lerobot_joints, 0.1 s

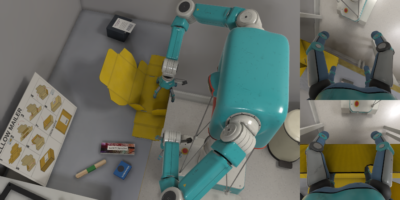R joints 65 36 -90 109 62 -72 44, 355 -115 812, 5 1 -100, 68 73 4, 119, tips 0 -68 123, 68 0 123, 0 65 124, -66 0 123. L joints 43 62 -76 133 52 -65 58, 276 198 830, 6 -24 -97, -91 39 -15, 123, tips 0 68 123, 68 0 123, 0 -68 123, -68 0 123. Torso joints 495. Base. Camera 245 825 2283, 10 -50 -86, -97 -22 2
{"right_j1.pos": 65.5, "right_j2.pos": 36.4, "right_j3.pos": -89.9, "right_j4.pos": 108.8, "right_j5.pos": 61.9, "right_j6.pos": -72.2, "right_j7.pos": 43.7, "right_grip.pos": 95, "right_thumb_x.pos": 0.0, "right_thumb_y.pos": -68.2, "right_thumb_z.pos": 123.1, "right_index_x.pos": 67.8, "right_index_y.pos": 0.0, "right_index_z.pos": 123.1, "right_middle_x.pos": 0.0, "right_middle_y.pos": 64.7, "right_middle_z.pos": 123.7, "right_ring_x.pos": -66.0, "right_ring_y.pos": 0.0, "right_ring_z.pos": 122.9, "left_j1.pos": 42.6, "left_j2.pos": 62.1, "left_j3.pos": -76.4, "left_j4.pos": 133.2, "left_j5.pos": 51.9, "left_j6.pos": -64.6, "left_j7.pos": 58.4, "left_grip.pos": 98, "left_thumb_x.pos": 0.0, "left_thumb_y.pos": 68.3, "left_thumb_z.pos": 123.2, "left_index_x.pos": 67.8, "left_index_y.pos": 0.0, "left_index_z.pos": 123.3, "left_middle_x.pos": 0.0, "left_middle_y.pos": -68.1, "left_middle_z.pos": 122.8, "left_ring_x.pos": -67.6, "left_ring_y.pos": 0.0, "left_ring_z.pos": 123.4, "t1.pos": 494.6, "forward.pos": 0.0, "left.pos": 0.0, "turn_left.pos": 0.0}

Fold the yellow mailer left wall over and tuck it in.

{"right_j1.pos": 64.3, "right_j2.pos": 36.9, "right_j3.pos": -90.4, "right_j4.pos": 108.1, "right_j5.pos": 63.4, "right_j6.pos": -71.7, "right_j7.pos": 42.9, "right_grip.pos": 95, "right_thumb_x.pos": 0.0, "right_thumb_y.pos": -67.7, "right_thumb_z.pos": 123.3, "right_index_x.pos": 67.8, "right_index_y.pos": 0.0, "right_index_z.pos": 123.2, "right_middle_x.pos": 0.0, "right_middle_y.pos": 65.7, "right_middle_z.pos": 124.7, "right_ring_x.pos": -57.1, "right_ring_y.pos": 0.0, "right_ring_z.pos": 126.0, "left_j1.pos": 43.4, "left_j2.pos": 61.3, "left_j3.pos": -76.5, "left_j4.pos": 132.4, "left_j5.pos": 52.8, "left_j6.pos": -64.8, "left_j7.pos": 57.3, "left_grip.pos": 98, "left_thumb_x.pos": 0.0, "left_thumb_y.pos": 68.4, "left_thumb_z.pos": 122.6, "left_index_x.pos": 67.9, "left_index_y.pos": 0.0, "left_index_z.pos": 123.2, "left_middle_x.pos": 0.0, "left_middle_y.pos": -68.1, "left_middle_z.pos": 122.7, "left_ring_x.pos": -67.8, "left_ring_y.pos": 0.0, "left_ring_z.pos": 122.8, "t1.pos": 494.1, "forward.pos": 3.0, "left.pos": -0.3, "turn_left.pos": 0.3}
